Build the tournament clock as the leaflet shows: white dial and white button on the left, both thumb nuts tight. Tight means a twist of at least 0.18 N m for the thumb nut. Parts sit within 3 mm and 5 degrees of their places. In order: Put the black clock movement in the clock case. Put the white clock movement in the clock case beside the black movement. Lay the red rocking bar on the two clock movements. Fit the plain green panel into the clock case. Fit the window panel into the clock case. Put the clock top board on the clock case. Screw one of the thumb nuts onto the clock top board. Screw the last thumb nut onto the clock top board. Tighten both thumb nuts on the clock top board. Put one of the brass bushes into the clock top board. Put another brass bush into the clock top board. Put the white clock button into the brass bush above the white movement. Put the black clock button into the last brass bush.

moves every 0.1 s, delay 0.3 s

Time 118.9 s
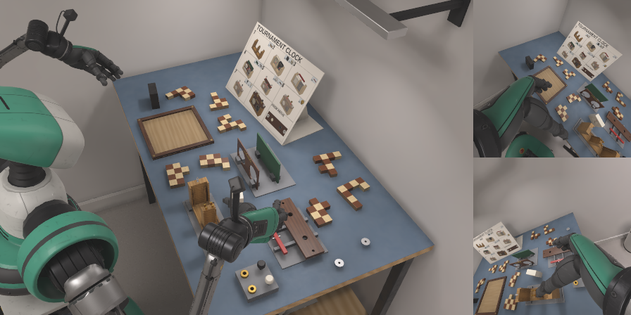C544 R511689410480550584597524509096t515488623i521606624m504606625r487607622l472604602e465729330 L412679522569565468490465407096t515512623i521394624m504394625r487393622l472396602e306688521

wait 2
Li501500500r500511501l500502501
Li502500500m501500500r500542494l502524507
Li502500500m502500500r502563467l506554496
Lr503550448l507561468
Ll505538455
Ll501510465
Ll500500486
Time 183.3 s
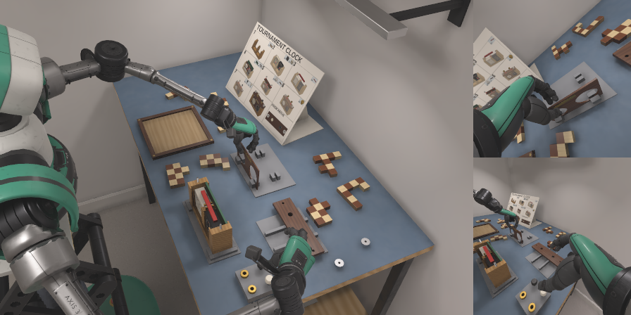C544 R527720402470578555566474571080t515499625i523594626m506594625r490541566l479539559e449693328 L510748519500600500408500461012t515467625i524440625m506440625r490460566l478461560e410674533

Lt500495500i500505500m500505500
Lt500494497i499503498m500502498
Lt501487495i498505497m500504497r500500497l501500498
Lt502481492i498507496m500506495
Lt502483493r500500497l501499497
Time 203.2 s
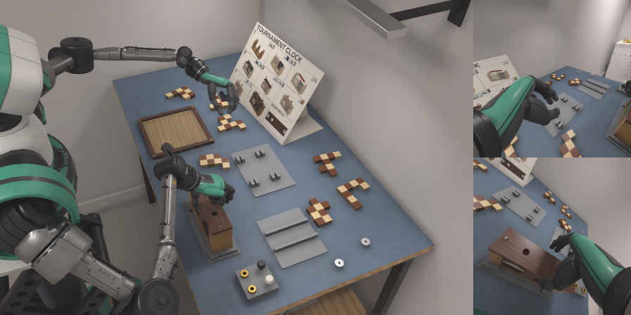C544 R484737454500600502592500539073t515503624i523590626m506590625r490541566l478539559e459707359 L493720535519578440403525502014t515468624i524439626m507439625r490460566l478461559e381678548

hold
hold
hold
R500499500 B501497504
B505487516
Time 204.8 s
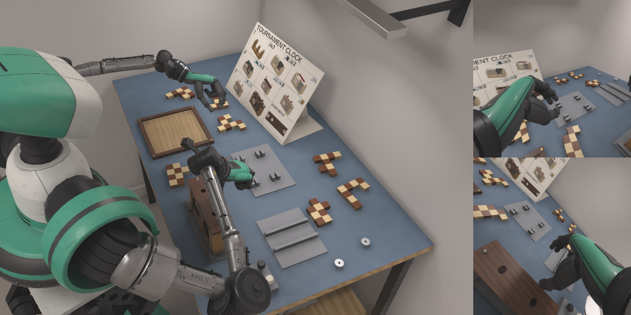C544 R500732461498600502576500565073t515503624i523590626m506590625r490541566l478539559e506705364 L484720541536578449407525472014t515468624i524439626m507439625r490460566l478461559e372678519

hold
hold
hold
R511502494500498500500t500505500i500496500m500495500
R521503489500496500500t500510500i500490500m500489500
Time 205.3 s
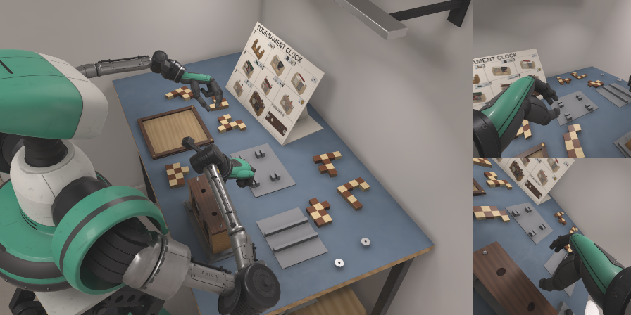C544 R500732462499600502574500568073t515503624i523590626m506590625r490541566l478539559e510705365 L482720541538578450408526470014t515468624i524439626m507439625r490460566l478461559e372678516

R531506483500495500500t500512500i500489500m500488500
R539508479500493500500t500511500i500489500m500489500
R544510477500492500500t500503500i500495500m500495500
R546511476500492500500t500502500i500496500m500497500
R545512477500493500500t500503500
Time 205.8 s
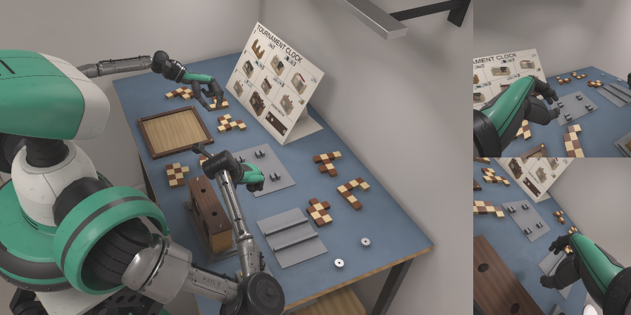C544 R508733457499600501570500571055t515512625i523582626m506581626r490541566l478539559e512702357 L483720541538578450408526470014t515468624i524439626m507439625r490460566l478461559e372678516

R544514477500493499500i500497499m500497499
R543515477500493499500t500501500i500499500m500499500e501483478
R544514477500492500500t500501500
R544514477500492500500
R544514477501493500500
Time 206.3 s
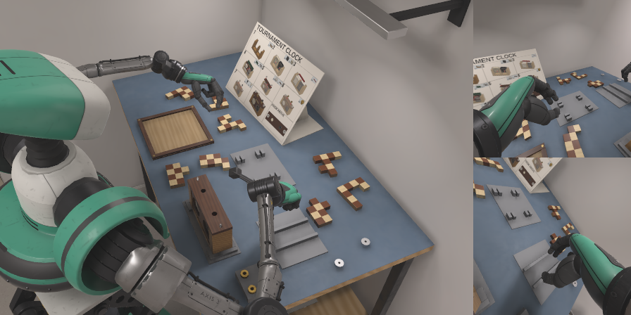C544 R532740445499600500559500580041t515518625i523574625m506574625r490541566l478539559e513694339 L483720541538578450408525470014t515468624i524439626m507439625r490460566l478461559e372678516

R543514477500493499500
R543514477500493499500
R542514478500493499500
R539513480500493499500
R530510484500494499500
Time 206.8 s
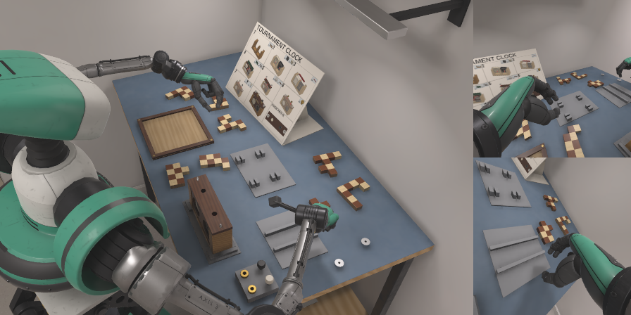C544 R556748433499600500547500588040t515519625i523574626m506574625r490541566l478539559e513688334 L483720541538578450408525470014t515468624i524439626m507439625r490460566l478461559e372678516

R521507488500496500500
R510503494
hold
R500500500
hold
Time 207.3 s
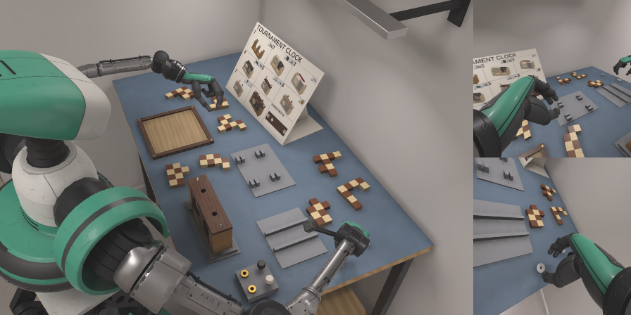C544 R574755424499600500537500593040t515519625i523574626m506574625r490541566l478539559e514690338 L483720541538578450408525470014t515468624i524439626m507439625r490460566l478461559e372678516

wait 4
R500499500
R500499501
hold
hold
hold
R498510499500500499500
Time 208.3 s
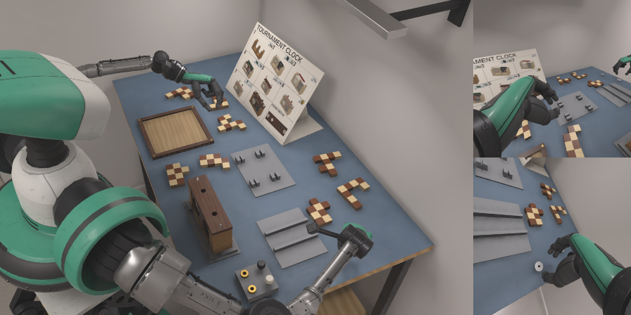C544 R575755424499600500537500593040t515519625i523574626m506574625r490541566l478539559e514690338 L483720541538578450408525470014t515468624i524439626m507439625r490460566l478461559e372678516

R496519499
R497524500500499499500
R499522500
R500518500
R499513500
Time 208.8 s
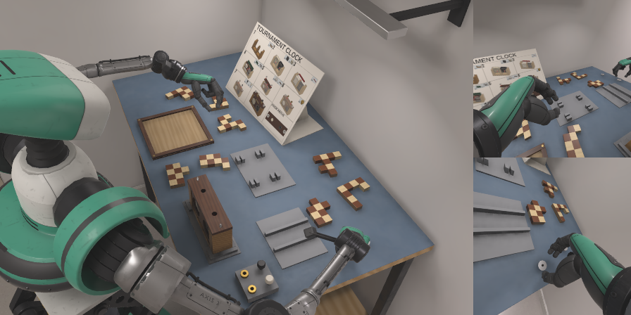C544 R574760423500600500537500593040t515519625i523574626m506574625r490541566l478539559e513692338 L483720541538578450408525470014t515468624i524439626m507439625r490460566l478461559e372678516

R499507499
hold
hold
hold
Rt500505500i500494500m500495500
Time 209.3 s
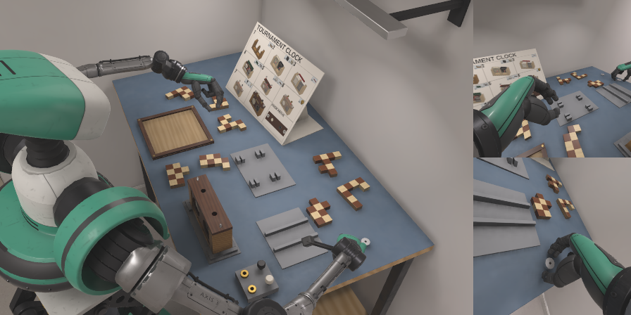C544 R574768424501600500536500593040t515519625i523574626m506574625r490541566l478539559e512695341 L483720541538578450408525470014t515468624i524439626m507439625r490460566l478461559e372678516

hold
Rt500505500i500494500m500495500
Rt500505500i500494500m500495500
Rt500505500i500494500m500495500
Rt500505500i500494500m500494500
Rt500505500i500494500m500494500
Rt500500499i500499500m500494500
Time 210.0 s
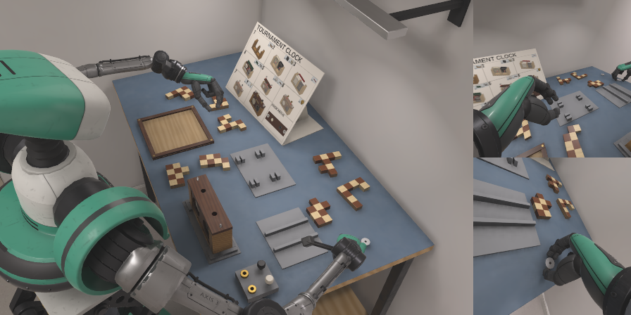C544 R574767423501600500536500593027t515525625i524567626m506568626r490541566l478539559e512695341 L483720541538578450408525470014t515468624i524439626m507439625r490460566l478461559e372678516

R500500500t500506499i500497499m500498499
Rt501513496i499494497m500496497r500500498l501500498
Rt501518495i499492497m500495496r500500497
Rl501500497
Rm499492497r500500497
